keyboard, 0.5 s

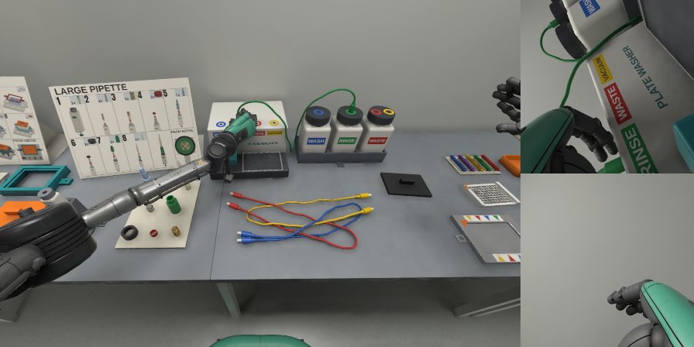R 454 202 360, -86 -8 50, 50 -29 82, 96, tips 15 -12 123, 21 106 124, 4 106 125, -13 107 122, -28 104 102. L -70 395 611, -28 11 95, -95 10 -29, 23, tips 15 -28 124, 24 -66 125, 6 -66 125, -10 -41 63, -21 -40 57. Base. Head 0 43. Camera 566, 0 73 68, 100 0 0

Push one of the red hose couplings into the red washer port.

L> d4 r3 s18 x1 thumb 0 -1 0 index 0 1 1 middle 0 1 0 ring 0 0 2 little 0 0 1
